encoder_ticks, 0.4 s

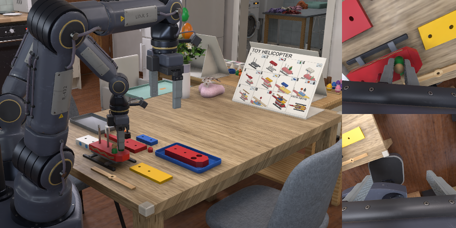R joints -24 5 -6 90 -18 91 19, 385 -203 357, 0 0 -100, 0 -100 0, 110. L joints -8 32 -7 111 -26 41 8, 428 200 72, 0 0 -100, -25 -97 0, 19. Torso joints 465. Base. Camera -161 -1186 693, 47 82 -32, 87 -50 0
1775,2109,1984,3075,1838,3083,2265,110,1962,2415,1974,3311,1753,2511,2138,19,465,0,0,2048

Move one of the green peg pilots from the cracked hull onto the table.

1775,2109,1984,3074,1838,3083,2264,110,1960,2391,1988,3263,1774,2583,2115,9,465,0,0,2048
